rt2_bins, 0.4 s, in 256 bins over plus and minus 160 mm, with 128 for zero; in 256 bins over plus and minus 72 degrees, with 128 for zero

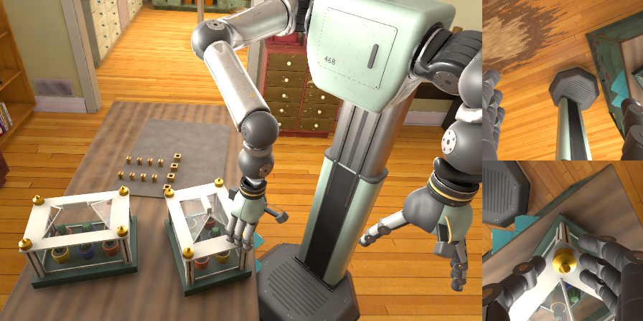R 507 54 167, 2 0 -100, 95 31 2, 37, tips 0 -28 145, 23 26 146, 0 26 147, -23 26 147. L 448 384 377, -1 0 -100, 40 -92 0, 126, tips 0 76 145, 23 -74 147, 0 -74 147, -23 -74 147. Base. Camera 931 440 847, -56 -56 -61, -74 67 6

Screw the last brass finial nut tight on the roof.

0 129 127 130 128 128 186 182 128 128 128 128 128 128 128 128 128 128 128 128 128 128 128 128 128 128 0 128 128 128 128 128 128 128 128 128 128 128 128 128 128 128
